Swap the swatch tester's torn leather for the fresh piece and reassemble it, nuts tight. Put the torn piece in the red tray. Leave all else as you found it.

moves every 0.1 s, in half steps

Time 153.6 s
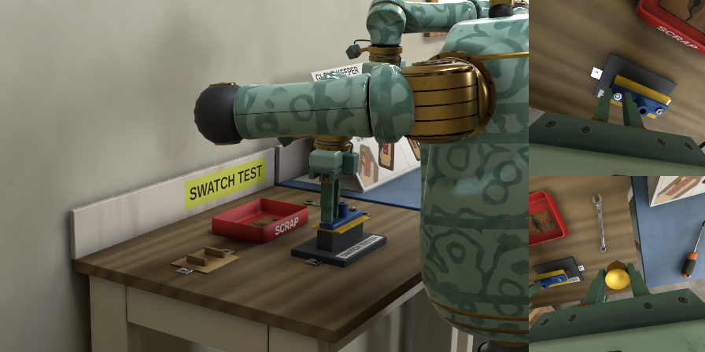C514 R560587698500600500555500583037e630533718 L530616626500600500529500596021e485558569

L500498500500386500500e499468504
L502498499500386500500
L502500499500388500500
L502500499502388499500
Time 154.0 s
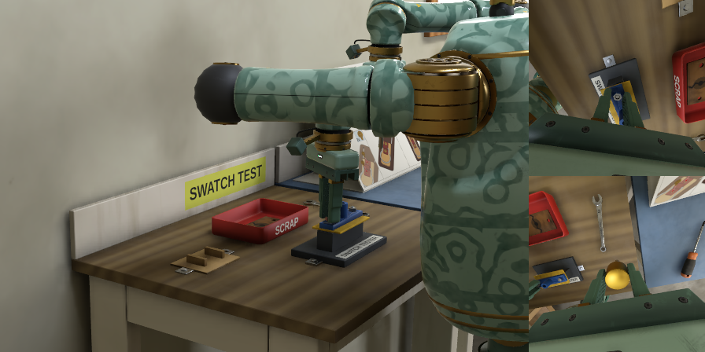C514 R560587698500600500555500583037e630533718 L530616626500600499449501586021e485551571

L500498500502386499500
L500498500500384500500
L502498499500384500500e505470509
L502498499502386499500
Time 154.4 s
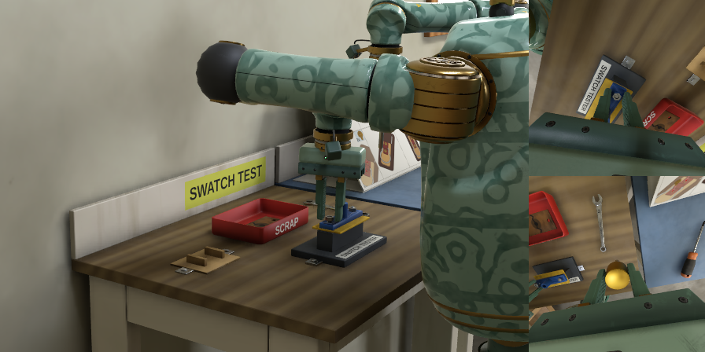C514 R560587698500600500555500583037e630533718 L530616626500600499402500520021e486544572

L499498498502388499500
L499498498500386500500
L502498499500386500500
L502498499502384499500
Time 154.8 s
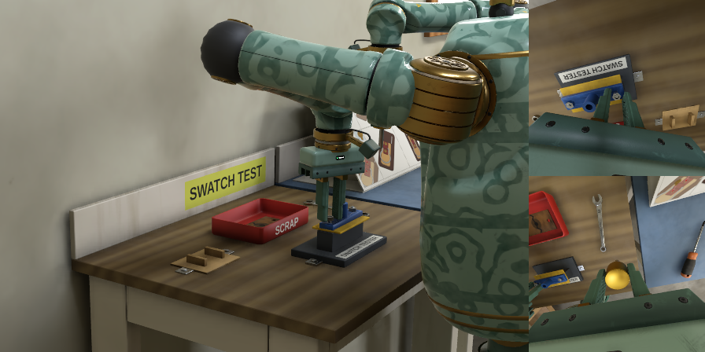C514 R560587698500600500555500583037e630533718 L530616626500600499419499442021e487536574

L500498500502386499500
L501500498502388499500e510470507
L502500499500406500500
L502498499500428500500
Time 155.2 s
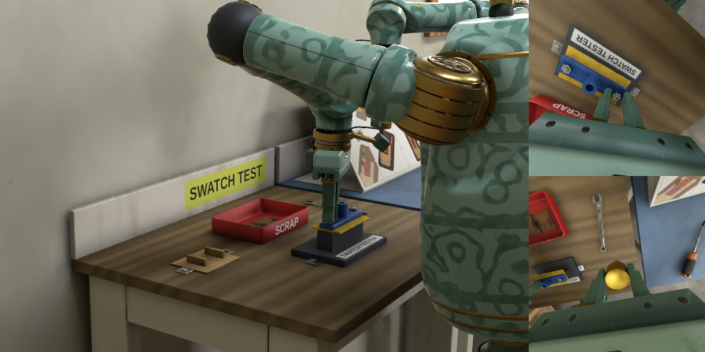C514 R560587698500600500555500583037e630533718 L530616626500600499480499402021e490529575

L500498500500462500500
L499498498500486500500
hold
hold
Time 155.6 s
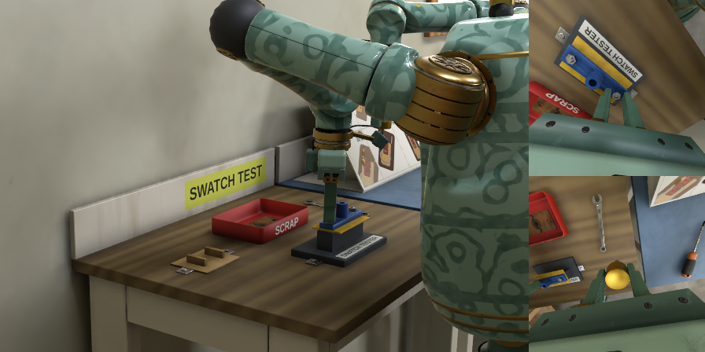C514 R560587698500600500555500583037e630533718 L530616626500600499491499400021e490527576

L502500499500512500479
L502500499500526500500
L501500498500552500500
L501500498500580500500
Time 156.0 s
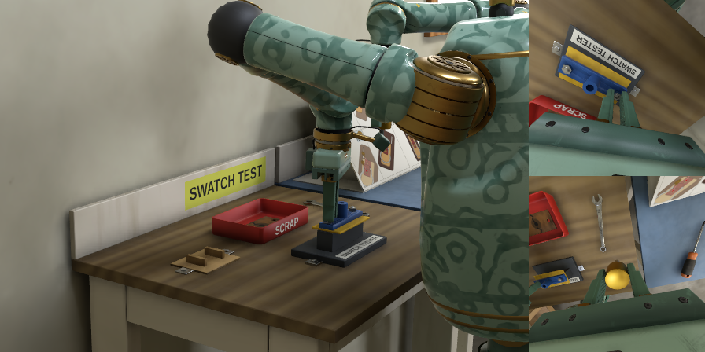C514 R560587698500600500555500583037e630533718 L530616626500600500465499406012e490529576

L499500498500602500500
L499500498498610501500e483542486
L499500498498612501500
L499500498498614501500
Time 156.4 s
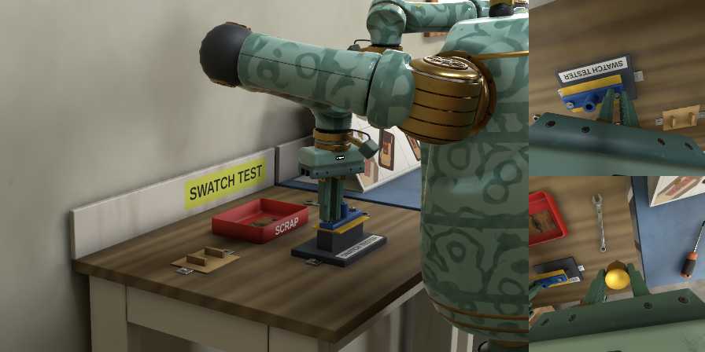C514 R560587698500600500555500583037e630533718 L530616626500600500408500460012e487537573

L499500498498614501500
L501500498498614501500
L501500498498616501500
L501500498498616501500
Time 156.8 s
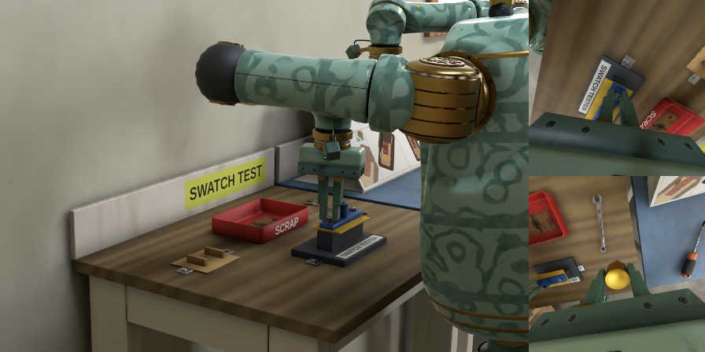C514 R560587698500600500555500583037e630533718 L530616626500600500409500541012e486544572

L501500498498614501500e496538495
L501500498498614501500
L501500498498614501500
L501500498498614501500
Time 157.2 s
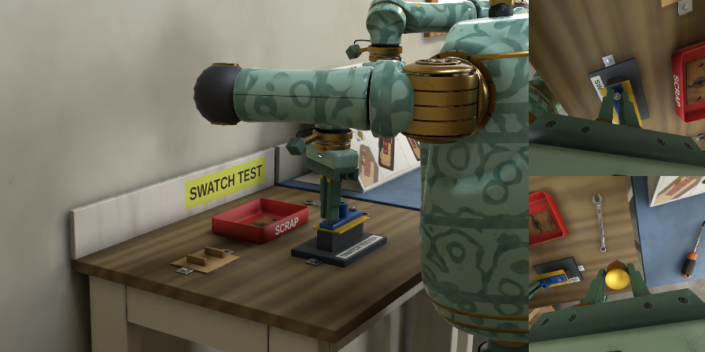C514 R560587698500600500555500583037e630533718 L530616626500600500468500595012e485551571

L501500496498614501500
L501500496500614500500e502540493
L501500496498614501500
L501500496498614501500
